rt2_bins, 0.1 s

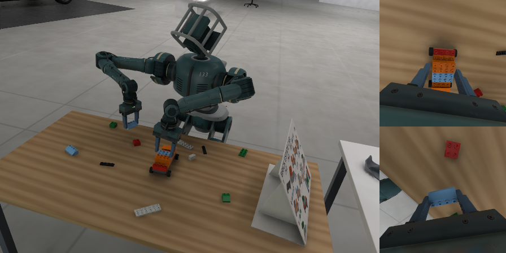R 340 -231 64, 0 0 -100, 96 -26 0, 63. L 518 68 106, 8 -7 -99, 6 -99 8, 60. Base. Camera 1407 548 828, -80 -33 -50, -42 90 7

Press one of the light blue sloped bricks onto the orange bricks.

0 135 146 133 128 128 161 133 148 136 128 123 115 109 147 128 128 128
